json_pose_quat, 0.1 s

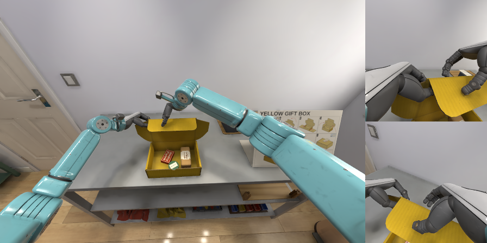R 586 59 238, -13 45 -88, 99 0 -14, 53, tips 18 11 124, 21 79 125, 4 79 125. L 595 124 201, 1 -82 -58, -100 0 -1, 0, tips 19 -39 124, 22 -51 125, 7 -50 125. Base. Camera 127 -4 602, 77 -4 -63, -5 -100 0
{"right": {"position": [0.586, 0.059, 0.238], "rotation": [0.212, -0.698, -0.674, -0.113], "gripper": 0.053, "thumb": [0.018, 0.011, 0.124], "index": [0.021, 0.079, 0.125], "middle": [0.004, 0.079, 0.125]}, "left": {"position": [0.595, 0.124, 0.201], "rotation": [0.321, 0.625, -0.631, 0.329], "gripper": 0.000, "thumb": [0.019, -0.039, 0.124], "index": [0.022, -0.051, 0.125], "middle": [0.007, -0.050, 0.125]}, "base": [0.000, 0.000, 0.000]}

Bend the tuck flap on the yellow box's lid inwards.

{"right": {"position": [0.589, 0.060, 0.227], "rotation": [0.209, -0.700, -0.676, -0.098], "gripper": 0.058, "thumb": [0.014, 0.008, 0.124], "index": [0.021, 0.080, 0.125]}, "left": {"position": [0.595, 0.123, 0.189], "rotation": [0.322, 0.629, -0.631, 0.320], "thumb": [0.019, -0.068, 0.110], "index": [0.019, -0.033, 0.116], "middle": [0.005, -0.039, 0.119]}}
